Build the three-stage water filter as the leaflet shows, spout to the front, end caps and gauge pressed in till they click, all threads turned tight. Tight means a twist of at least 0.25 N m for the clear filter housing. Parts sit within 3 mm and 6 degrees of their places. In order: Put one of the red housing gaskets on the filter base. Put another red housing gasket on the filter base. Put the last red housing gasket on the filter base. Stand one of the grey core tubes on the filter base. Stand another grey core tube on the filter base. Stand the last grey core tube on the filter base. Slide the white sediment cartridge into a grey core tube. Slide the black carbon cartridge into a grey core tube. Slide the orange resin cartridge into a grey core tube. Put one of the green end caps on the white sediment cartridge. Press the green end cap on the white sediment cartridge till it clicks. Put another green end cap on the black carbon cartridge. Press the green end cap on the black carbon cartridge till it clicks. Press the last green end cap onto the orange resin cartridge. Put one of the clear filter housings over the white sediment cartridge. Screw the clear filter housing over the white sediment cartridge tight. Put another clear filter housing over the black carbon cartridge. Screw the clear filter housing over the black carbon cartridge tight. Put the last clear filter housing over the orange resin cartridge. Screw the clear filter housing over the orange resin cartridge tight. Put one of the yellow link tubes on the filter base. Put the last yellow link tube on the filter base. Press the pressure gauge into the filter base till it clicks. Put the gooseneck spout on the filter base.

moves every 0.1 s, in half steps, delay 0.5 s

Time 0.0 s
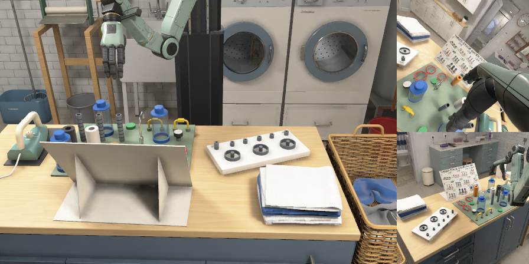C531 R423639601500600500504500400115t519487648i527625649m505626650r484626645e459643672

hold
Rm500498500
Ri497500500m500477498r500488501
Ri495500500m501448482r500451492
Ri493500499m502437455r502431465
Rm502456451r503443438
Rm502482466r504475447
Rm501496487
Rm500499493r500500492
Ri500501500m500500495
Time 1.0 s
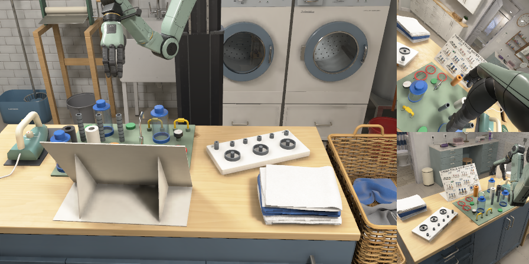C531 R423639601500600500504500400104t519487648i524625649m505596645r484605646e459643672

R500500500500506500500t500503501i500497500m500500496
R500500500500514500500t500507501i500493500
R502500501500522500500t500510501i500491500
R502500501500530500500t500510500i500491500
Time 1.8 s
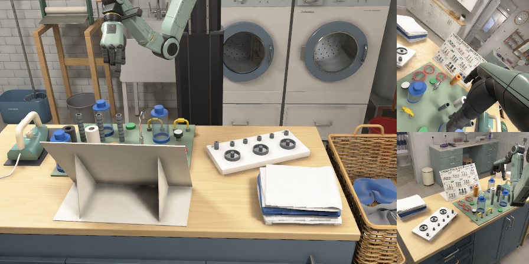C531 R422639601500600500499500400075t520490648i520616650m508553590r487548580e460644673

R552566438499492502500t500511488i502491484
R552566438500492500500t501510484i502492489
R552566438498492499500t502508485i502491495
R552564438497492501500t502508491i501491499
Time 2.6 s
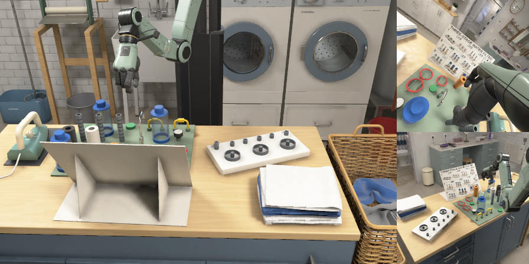C531 R436657584501600501487502401033t521519638i522589632m508553590r487548580e474649672

R550566437498492499500t500503500i500499500
R550566437496494501500t501502498i501493497m500500498r500500498
R552564438496494501500t500498500i500499500m500499500r499500500
R552564438497492501500t500501500m500500501r500500501
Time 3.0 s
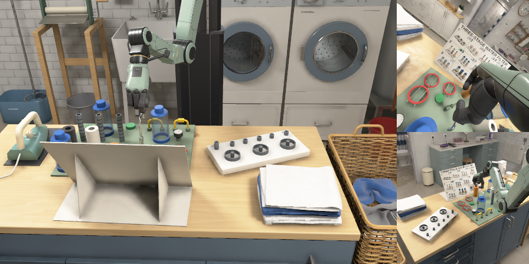C531 R447671571500600501492501400017t522530629i523578631m508553590r487548580e479649670

R549564439498492499500t500502500i500499500m500500501r500500501
R546564442496494499500t501508497i501493497m500500497r500500497
R534558459496496501500t500502500i500501500m500501500r500500499
R517550481i499504501m500500501r500500501
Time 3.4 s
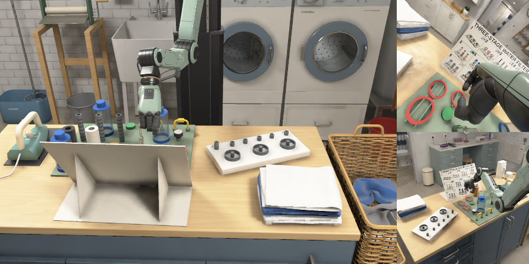C531 R458686557500600501497501400009t522535628i524574630m508553589r487548579e483647665

R505532493498498499500
R501512498
hold
hold
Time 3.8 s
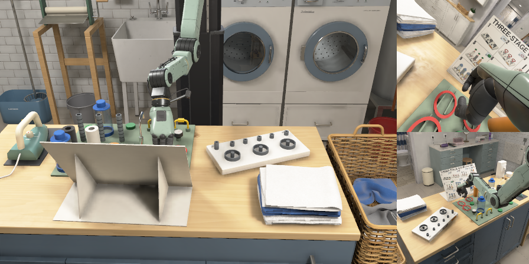C531 R469700543500600501503501400005t523538628i524571629m508552589r486548579e485643656

hold
R500512500
R500526500
R500530500
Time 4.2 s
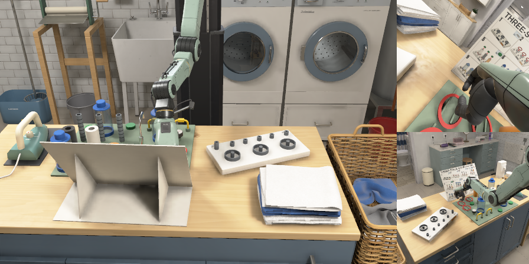C531 R471708541500600501504501400006t523538628i524575630m508552590r486548580e485641653

R500524500
R500514500
hold
hold
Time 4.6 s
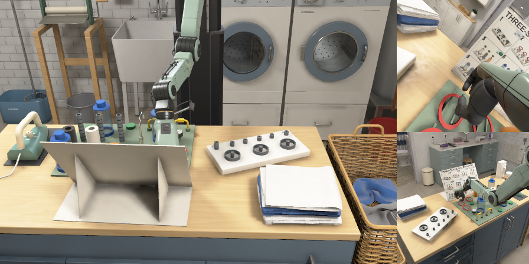C531 R471709541500600500504500400006t523538628i524575630m508552590r486548580e485641653

hold
hold
Rt499504500i500497500
Rt500505500i501495500
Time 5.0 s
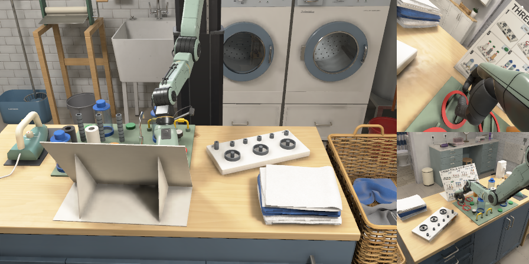C531 R471714541500600501504501400006t523538628i524575630m508552590r486548580e485640653

Rt500505500
Ri500495500
Rt500502500i500495500
Rt500503500i501495500
Rt500503500i501495500
Rt500504500
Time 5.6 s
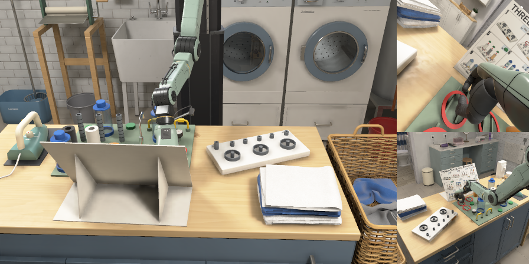C531 R471714541500600500504500400002t522541629i524572630m508552590r486548580e485640653

Rt500501499i500498499m500500499r500500499
Rt500503497i500497497m500500496r500500496
hold
Rt501505498i501495498m500500496r500500496
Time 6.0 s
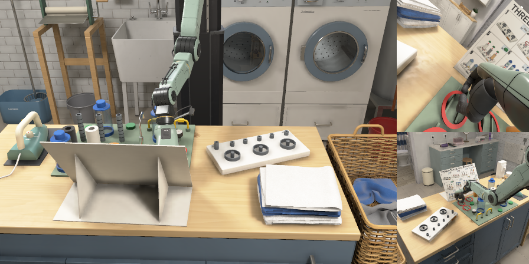C531 R471714541500600500504500400000t522544629i525566631m508552589r486548580e485640653

Rm500500496r500500497
R500498500m500500496r500500497
R500494500m500500496r500501497
R500488500
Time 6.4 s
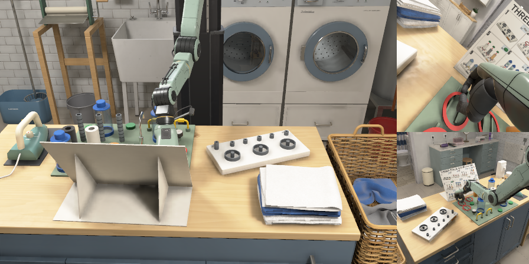C531 R471714541500600500504500400000t522545629i525565631m508552588r486548578e485640653

R502484501m500501497r500501497
R501484503
R500482500
R500486500
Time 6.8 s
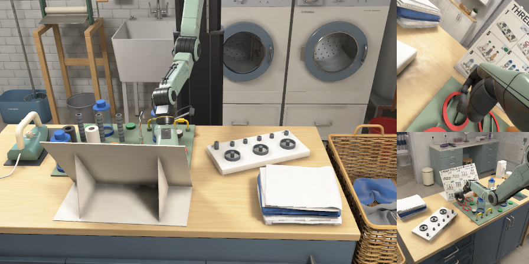C531 R471714541500600500504500400000t522545629i525565632m508552582r487549574e485640653

R500490500
Ri501495497r500501499
hold
hold
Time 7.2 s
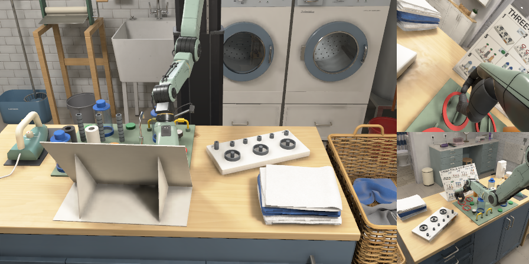C531 R471711541500600500504500400000t522545629i525565632m508553579r486550570e485641653

hold
hold
hold
R502504488
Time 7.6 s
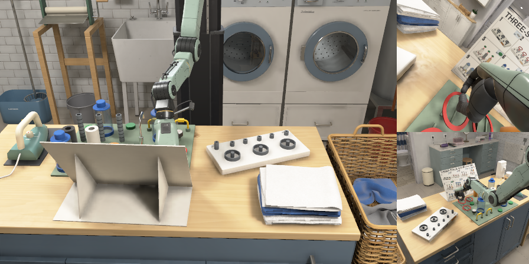C531 R471708541500600500504500400000t522545629i525565632m508553578r486550569e485641654

R506512477
R505516479
R504520489
R502518494
R500516500
R499510502
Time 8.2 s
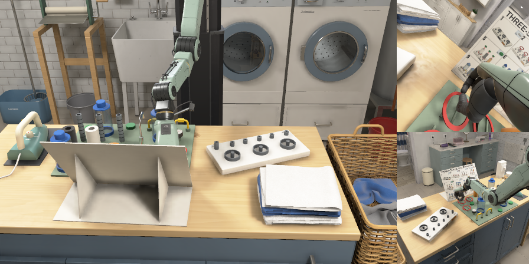C531 R471709539500600500504500400000t523545629i525565632m508553578r486551569e485640653

hold
hold
Rt500503499i500496498
R500500500t500501499i500499499
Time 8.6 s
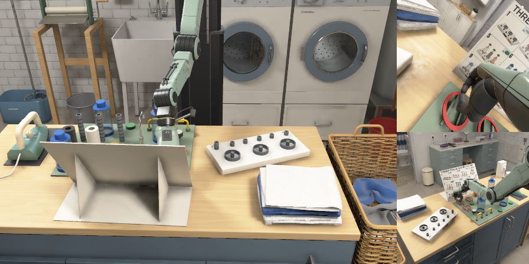C531 R472713537500600501504501400000t523545629i525565632m508553578r486551569e485637648

Rt500499500i500501500
hold
Rt500499500i500502500
Rt500496500i499505500m500499505r500499504
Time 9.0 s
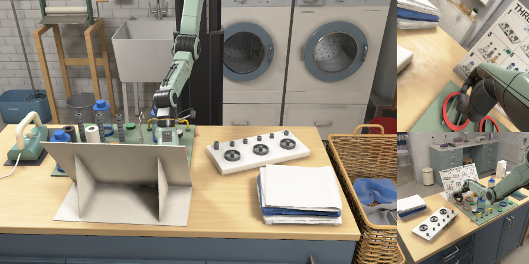C531 R472714537500600500504500400000t523545629i525565632m508553578r486551569e485637648

Rt500493500i499508500m500500507r500499506
Rt500492500i499508499m500500507r500499507
Rt500495500m500500503r500499506
Rt500499500m500500503r500499504
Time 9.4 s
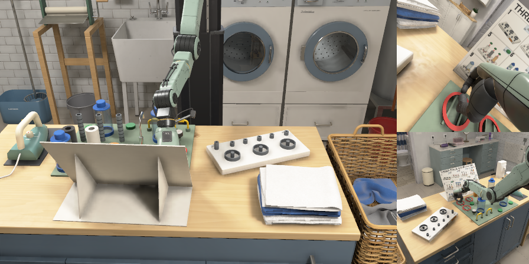C531 R472714537500600500504500400000t522544629i525566632m508553578r486551569e485637648

Rm500500503r500499503
Rm500500503
hold
hold
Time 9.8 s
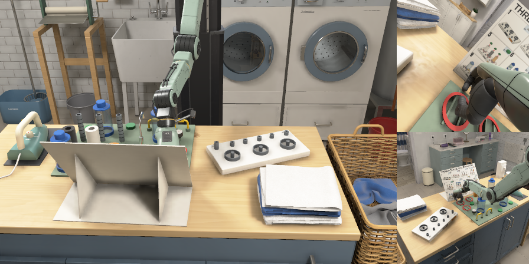C531 R472714537500600500504500400008t522537629i524575631m508553586r487549576e485637648

R500482500
R500464500
R500460500
R500466500
R500478500
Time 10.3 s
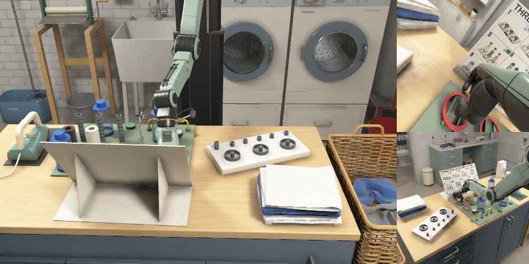C531 R472714537500600500504500400009t522537629i524576630m508553589r487548580e485637648

R500492500500500500500
hold
hold
R500488500
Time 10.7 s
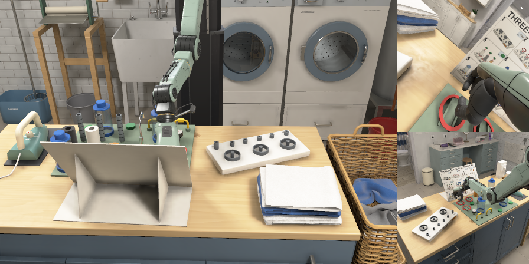C531 R472708537500600500504500400009t522537629i524576630m508553589r487548580e485638650

R500478500
R500478500
R500482500
R500488500
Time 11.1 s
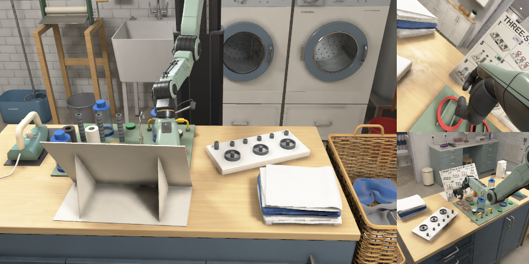C531 R472706537500600500504500400009t522537629i524576630m508553589r487548580e485639650

hold
hold
hold
Rt500496505i499504506m499500505
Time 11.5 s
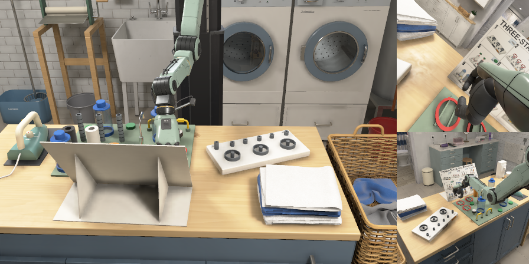C531 R472702537500600500504500400009t522537629i524576630m508553589r487548580e485639650

Rt500483516i499519517m498506527
Rt501466519i501536518m497533551
Rt498460512i503537510m501563550
Rt498470502i503525501m503558529
Rt497485498i506508500m501536506
Ri505504499m501517500
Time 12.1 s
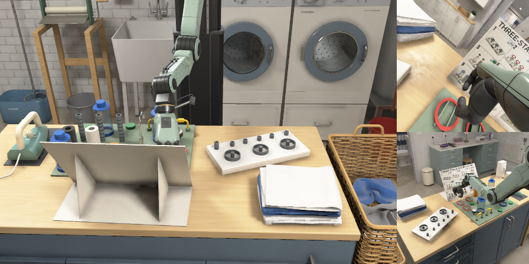C531 R472701537500600500504500400010t522536630i523577632m508552591r487548580e485639650

hold
Rt500499500
hold
hold
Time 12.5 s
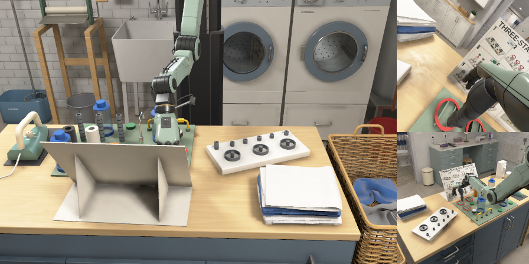C531 R472701537500600500504500400103t521493649i526621650m507608650r487548580e485639650

hold
R499500502500510500500t500503501i500498500m500496500
R501502504500520500500t500506501i500495499m500492500
R501502509500526500500t500509501i501493499m500490500
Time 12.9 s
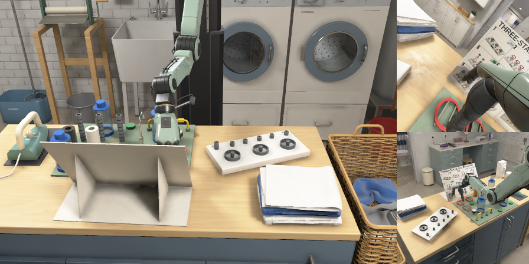C531 R472701537500600500504500400115t519487647i530622650m508625650r487548580e485639650

R500502511499532502500t500506500i501494498m500494500
R500502511499534502500t500504500i500500499m500495501
R500504511500536500500i500499500m500499500
R500504511500536500500t500504501i500497501m500497500r500500499
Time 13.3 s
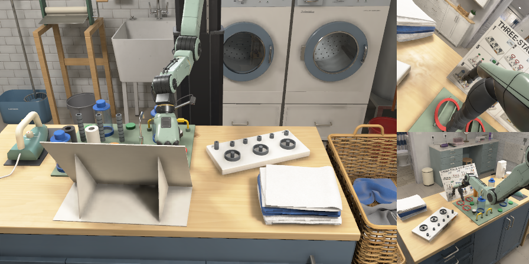C531 R472701537500600500501500400115t520488648i530620651m508624650r487548580e486639651

R500504511502534501500t500501500i500499500m500499500r500501500
R500504511502534501500t500501500i500499500
R500504511499534502500t500504500i500498500m500498500r500500498
R500504511499534502500t499500500i500501500m500499500r500499500
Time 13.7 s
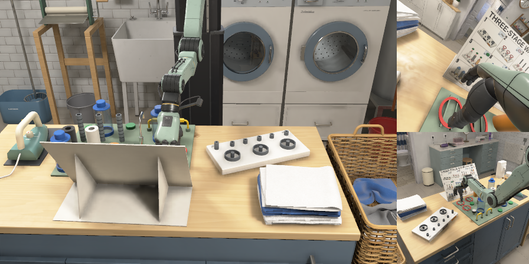C531 R472701539500600500478500402098t520497649i531613650m508614650r487548580e489642654

R500504511502536501500t500500499m500501500
R501504509502536501500m500501500
R501504509500534500500
R499502510500534500500
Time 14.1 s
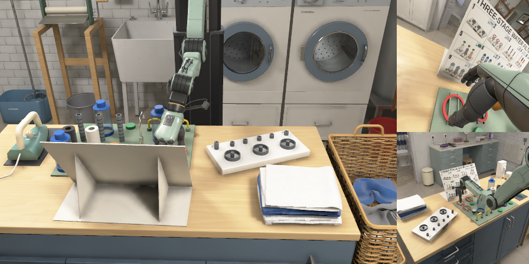C531 R472702541501600500453500412094t520499649i531611650m508613650r487549580e492643655

R501502509502530501500
R502512507502520501500
R501522504502512501500
R499516502
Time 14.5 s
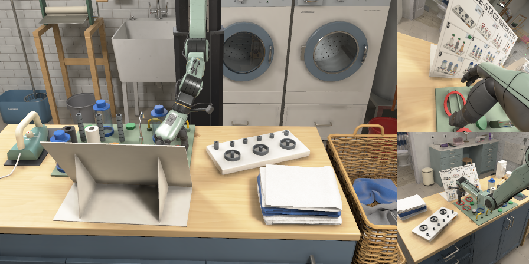C531 R472703544500600500431500428093t520500648i531612650m508612650r487548579e495643654

hold
R500500500
hold
hold
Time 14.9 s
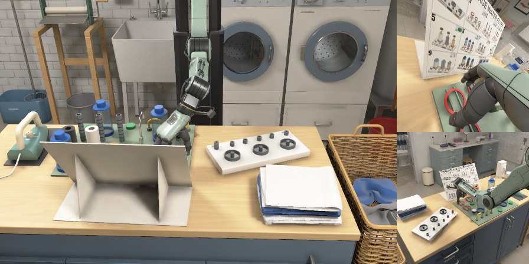C531 R472704545500600500417500445093t520500648i531612650m508612650r487548579e497641652

hold
R500510500t500506501i500496500m500497500
R502520501t500508501i500495500m500495500
R502522501i500495500m500495500
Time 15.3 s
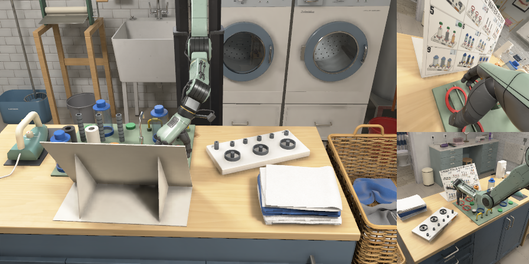C531 R472706546500600501415500447093t520500648i531612650m508612650r487548579e497640651

R502518501498500499500i500495500m500495500
R499512502t500503500i500495500m500495500
Ri500495500m500495500
R500500500t500503500i500495500m500495500
Rt500503500i500495500m500495500
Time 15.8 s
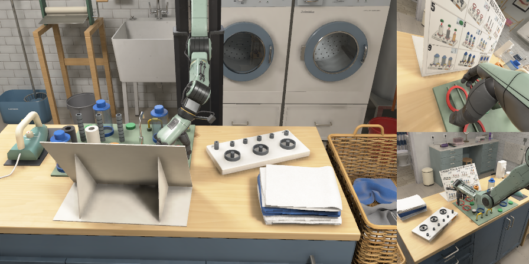C531 R472709546500600501415500447085t520505649i531609650m508610650r487548579e497640651

Ri500495500m500495500
Rt500499500i500499500m500499500
Rt500503500i500499500m500499500
Rt500508500i500498500m500498500r500501497
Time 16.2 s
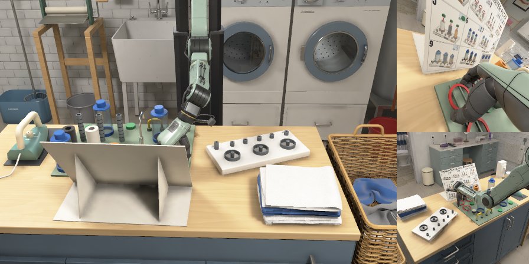C531 R472711546500600500415500447075t520509649i531603650m508603650r487548579e497640651

Rt500511500i499496500m500496499r500500496
hold
Rt500510499i499494500m500495499r500500497
Rr500500497
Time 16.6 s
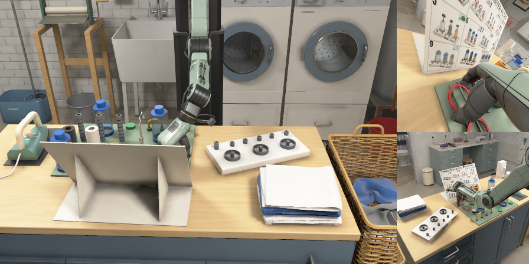C531 R472711546500600500415500447071t520509649i531599650m508599650r487548579e497640651

Rr500500497
Rr500501497
Rt501510500r500501497
hold
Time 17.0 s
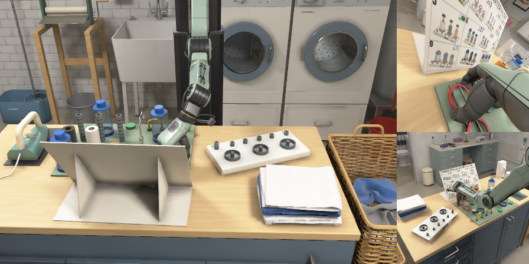C531 R472711546500600500415500447069t520511649i530599650m508599650r487548576e497640651

Rr500501497
R500498500
R500480500
R504460499r500502499
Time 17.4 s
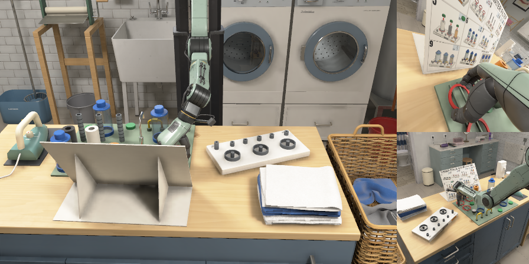C531 R472711546500600500415500447069t519511649i530599650m508599650r487548572e497640651

R531456502499490502500
R562462505501478503500
R586474509501470503500
R602482510501466503500
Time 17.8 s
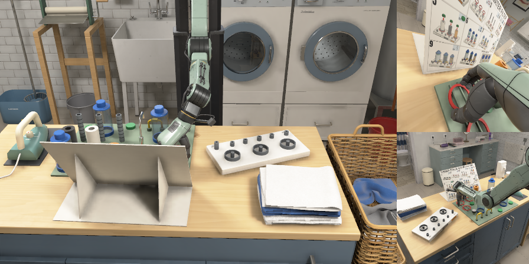C531 R472711546500600500415500447069t520511649i530599650m508599650r487550568e497640651

R607490514502464501500
R607488514500462500500
R607488516500462500500
R606488518502464501500
